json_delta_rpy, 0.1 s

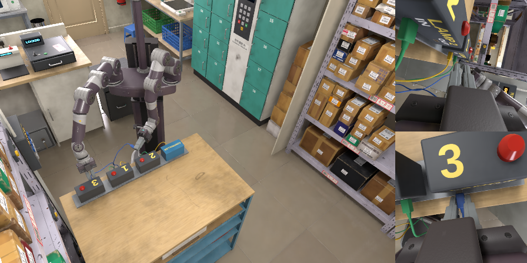R 620 -291 43, 39 22 -90, 50 -86 0, 15. L 444 -42 107, 85 -46 -25, 18 -19 96, 7. Base. Camera 1580 153 1358, -71 11 -70, 10 99 5

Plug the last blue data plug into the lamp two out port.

{"right": {"grip": 0.00}, "left": {"grip": 0.00}}
